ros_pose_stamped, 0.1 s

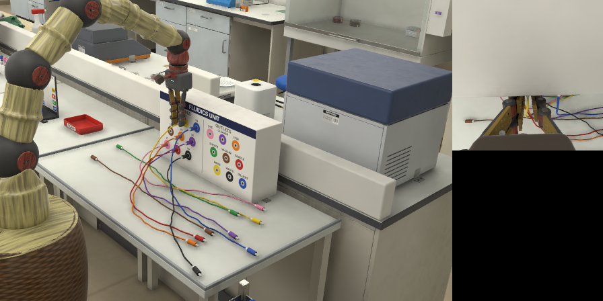R 664 101 193, 4 0 -100, 1 -100 0, 12. Base. Camera -499 -1369 889, 63 67 -39, 74 -67 4
pose: {position: {x: 0.6637, y: 0.1009, z: 0.1932}, orientation: {x: -1.000, y: -0.006, z: -0.019, w: 0.000}}
gripper: {position: 0.0120}
base: {forward: 0.0000, left: 0.0000, turn_left: 0.000}

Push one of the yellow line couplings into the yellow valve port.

pose: {position: {x: 0.6666, y: 0.1006, z: 0.1935}, orientation: {x: -1.000, y: -0.006, z: -0.022, w: 0.002}}
gripper: {position: 0.0002}
base: {forward: 0.0001, left: 0.0002, turn_left: 0.000}
